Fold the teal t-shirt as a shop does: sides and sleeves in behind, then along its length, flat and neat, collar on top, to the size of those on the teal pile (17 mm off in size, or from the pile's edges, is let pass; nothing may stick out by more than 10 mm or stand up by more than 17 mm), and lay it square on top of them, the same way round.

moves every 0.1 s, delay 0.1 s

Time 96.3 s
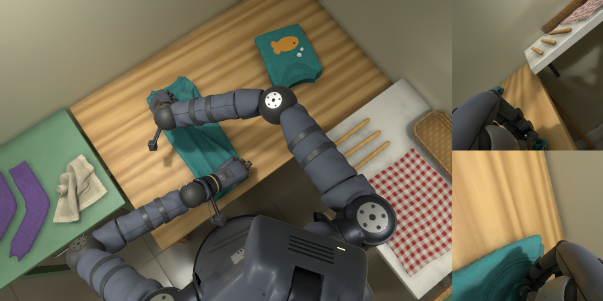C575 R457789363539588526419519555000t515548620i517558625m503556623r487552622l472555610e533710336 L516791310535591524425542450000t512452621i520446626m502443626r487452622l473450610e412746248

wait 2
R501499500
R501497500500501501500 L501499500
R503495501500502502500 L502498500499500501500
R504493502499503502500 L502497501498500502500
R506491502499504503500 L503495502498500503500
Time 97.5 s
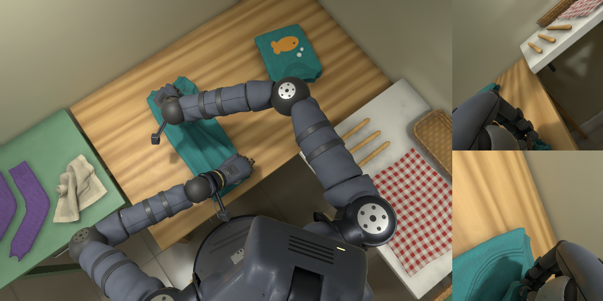C575 R461782365532592521423513562000t515548620i517558625m503555623r487552622l472555610e541706341 L518788311527594518422533447000t512452621i520446626m502443626r487452622l473450610e415744254

R516485507499509507500 L508494505496500506500
R517486508498508508500 L508494506496500506500
R519486508497508508500e525490508 L508495506495500507500
R520487509497508507500e528491507 L509495506496500507500
R521487510497507507500e528494506 L510495506496500507500
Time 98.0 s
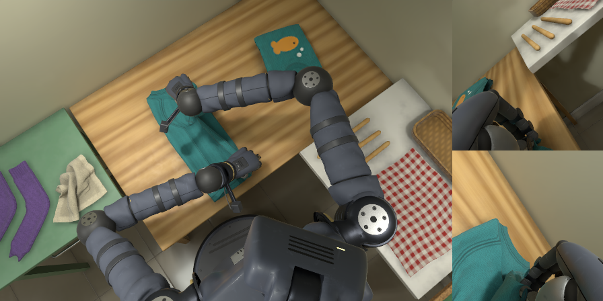C575 R470774369522597514432505573000t515547620i517558625m503555623r487552622l472555610e554702346 L522785313516598510418519445000t512452621i520446626m502443626r487452622l473450610e420740265

R522489510496507508500 L510496506495500507500
R522490511496507508500 L509497507496500507500
R522495511497508507500 L509500505496500506500
R521496512496508507500 L509500506496500506500
R520499512496507507500t504524487 L508500505496500507500
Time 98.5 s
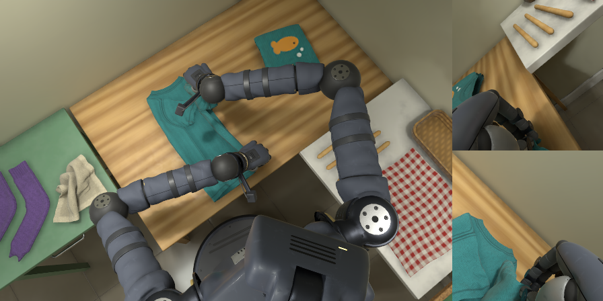C575 R482769374508600505444500583000t515547620i517558625m503555623r487552622l472555610e572701348 L527784317502600502417503444000t512451621i520446626m502443626r487452622l473450610e430734277

R520500512496506507500 L508500504496500506500
R519502511496506506500 L507501504496500505500
R516502510496505505500i502478491m501492497r500499500l500499500e517501499 L506502504497500505500
R513502508497504504500e514499499 L504501503498500505500
R510502506498503504500 L503501502498500503500
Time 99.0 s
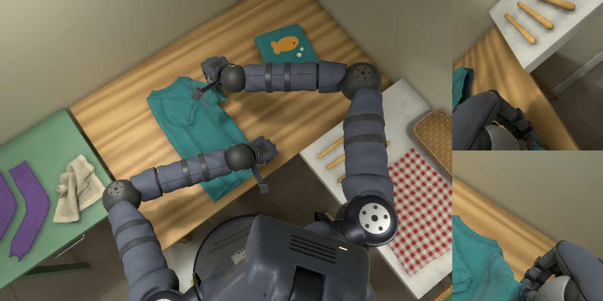C575 R491770380497600498453501588000t517549620i523558626m503555624r487552622l472554610e583703348 L530785319492600495417490445000t512451621i520446626m502443626r487452622l473450610e438732284

R508502505498503503500t502524486i494479491m501492497r500499500l500499500 L503501502498500502500
R505502503 L502501501499500502500
R503501503499501501500r500499500l500499500
Rt504524486i497478490r500498500l500498500 L500500500
Rm502491496
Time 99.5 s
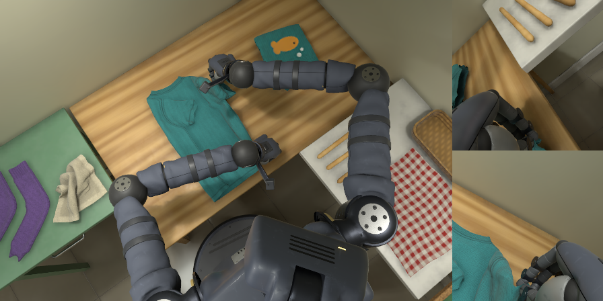C575 R494770382493600495456501590000t515550620i522557626m503555624r487551622l472553610e586703347 L531785319488599493418486445000t512451621i520446626m502443626r487452622l473450610e440731285

hold
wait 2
L500500500
Ri497477490
hold
hold
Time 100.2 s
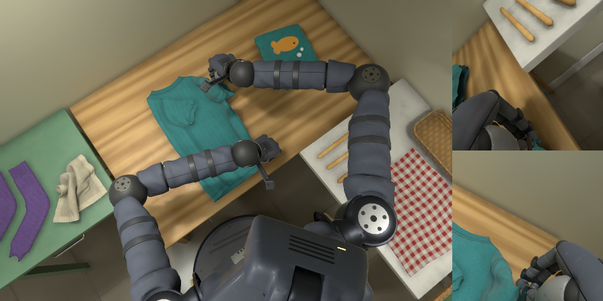C575 R494770382493600495456501590000t516550620i523557626m504555625r487549622l472551610e586704347 L531785320488599493418486445000t512451621i520446626m502443626r487452622l473450610e440731285

hold
R500499499t503525485
R499498499501500500500 L499499499
R497497498501499499500 L498499498501500499500
R495497497501498498500 L497498498501500498500
R493496496502498497500 L496498497502500497500
R492495496503498496500 L495498496502500496500
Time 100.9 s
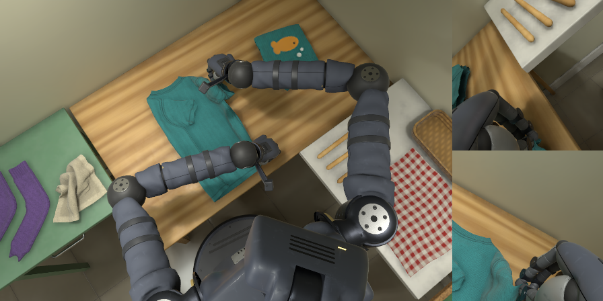C575 R493769381495600496454501589000t517549621i524556626m504555625r487549622l472551610e584703348 L530785319490599494418489445000t512451621i520446626m502443626r487452622l473450610e438732284

R491494494503497496500 L494498496502500496500
R490495494503496495500 L493498496503500495500e486501491
R488496493504496495500 L493498496504500495500
R487496493504496495500 L493499495504500495500
R487498493503496495500 L493500495503500495500
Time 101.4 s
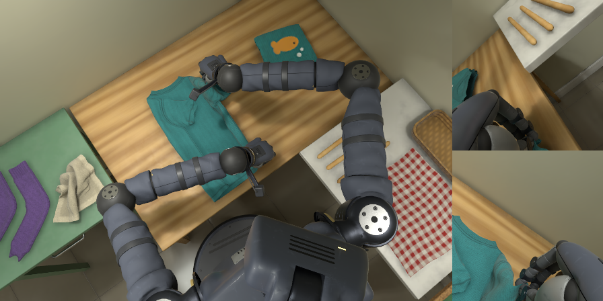C575 R488767379503600503449499586000t517549621i524556626m504555625r487549622l472551610e577700348 L527784317499600500417499444000t512451621i520446626m502443626r487452622l473450610e430733278

R488500493503496494500 L494500495503500495500
R487502492503496494500 L494500495503500495500
R486502492503496495500e481496499 L493501495503500495500
R486503492503495495500m500490495e481497499 L493501496504500495500
R486503492502495495500e481499499 L494501495504500495500
